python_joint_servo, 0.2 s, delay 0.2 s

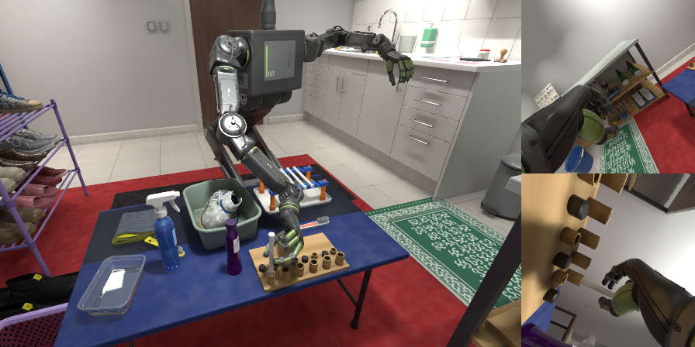R joints 43 25 -78 45 -28 -68 44, 586 -436 104, 8 -96 -25, 100 8 1, 23, tips 15 28 124, 24 66 125, 6 66 125, -10 41 66, -21 39 59. L joints 73 113 -74 121 119 -29 -28, 394 411 446, 36 -14 -92, -85 35 -39, 30, tips 15 -24 124, 21 -69 126, 4 -70 125, -13 -71 121, -27 -72 110. Torso joints 253. Base. Camera 980 -777 631, -70 54 -47, 61 79 0
right.servo_j([0.743, 0.431, -1.353, 0.777, -0.492, -1.192, 0.763])
right.gripper.move(0.023)
right.move_thumb(0.015, 0.028, 0.124)
right.move_index(0.024, 0.066, 0.125)
right.move_middle(0.006, 0.066, 0.125)
right.move_ring(-0.010, 0.041, 0.066)
right.move_little(-0.021, 0.039, 0.059)
left.servo_j([1.269, 1.968, -1.297, 2.112, 2.076, -0.502, -0.483])
left.gripper.move(0.030)
left.move_thumb(0.015, -0.024, 0.124)
left.move_index(0.021, -0.069, 0.126)
left.move_middle(0.004, -0.070, 0.125)
left.move_ring(-0.013, -0.071, 0.121)
left.move_little(-0.027, -0.072, 0.110)
torso.move(0.253)
base.move(0.000, 0.000, 0.000)

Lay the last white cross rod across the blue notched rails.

right.servo_j([0.744, 0.430, -1.353, 0.776, -0.492, -1.191, 0.763])
right.gripper.move(0.010)
right.move_thumb(0.015, 0.035, 0.124)
right.move_index(0.024, 0.059, 0.125)
right.move_middle(0.006, 0.058, 0.125)
left.gripper.move(0.031)
left.move_index(0.021, -0.070, 0.126)
left.move_middle(0.004, -0.070, 0.126)
